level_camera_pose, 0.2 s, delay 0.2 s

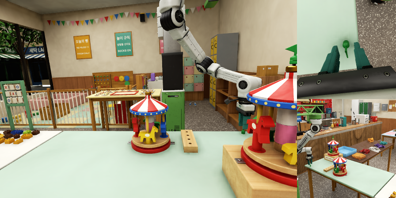R 498 335 813, -1 100 0, 10 0 99, 36. Base. Camera 382, -1 20 98, 100 5 0
R624584453499600500510500599036 B500500500

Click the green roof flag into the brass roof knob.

R625592453500600500511500599000
